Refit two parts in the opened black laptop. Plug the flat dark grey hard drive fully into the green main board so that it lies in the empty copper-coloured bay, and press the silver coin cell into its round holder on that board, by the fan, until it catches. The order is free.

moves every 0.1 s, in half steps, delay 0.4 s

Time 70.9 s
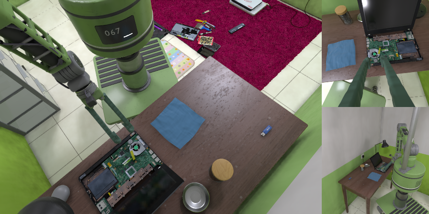C564 R445680310533587463426499433047e416514327

R489478509
hold
R498498501
hold
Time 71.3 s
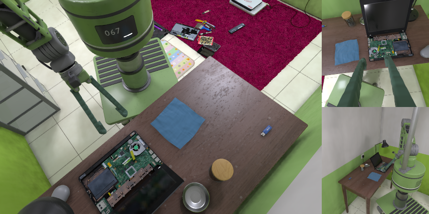C564 R439665316533587462426499433083e409499337

hold
hold
hold
hold
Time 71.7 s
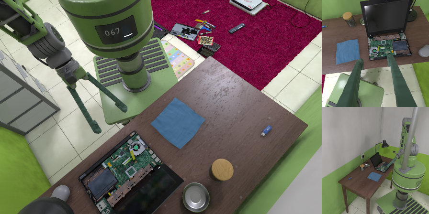C564 R438664317533587463426500433100e408496339

hold
hold
hold
hold
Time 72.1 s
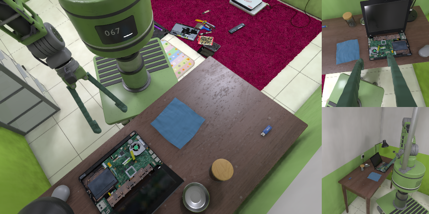C564 R438664317533587463426500433100e407496339

hold
hold
hold
hold
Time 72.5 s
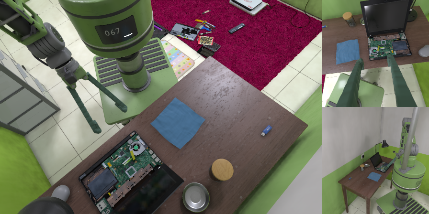C564 R438664317533587463426500433100e407496339

done
